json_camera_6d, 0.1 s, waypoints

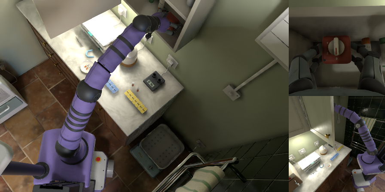R 125 -357 1115, 54 -31 78, -67 -73 17, 69, tips 18 -43 146, 18 42 146, -18 42 146, -18 -43 146. Camera 1460, 12 -32 -94
{"arm": {"position": [0.125, -0.357, 1.115], "rotation": [-0.517, 0.614, 0.596, -0.665, -0.726, 0.171], "gripper": 0.069, "thumb": [0.018, -0.043, 0.146], "index": [0.018, 0.042, 0.146], "middle": [-0.018, 0.042, 0.146], "ring": [-0.018, -0.043, 0.146]}}

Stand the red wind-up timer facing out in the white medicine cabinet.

{"arm": {"position": [0.126, -0.358, 1.117], "rotation": [-0.525, 0.609, 0.595, -0.663, -0.731, 0.163], "gripper": 0.054, "thumb": [0.018, -0.017, 0.141], "index": [0.018, 0.003, 0.136], "middle": [-0.018, 0.003, 0.136], "ring": [-0.018, -0.003, 0.136]}}
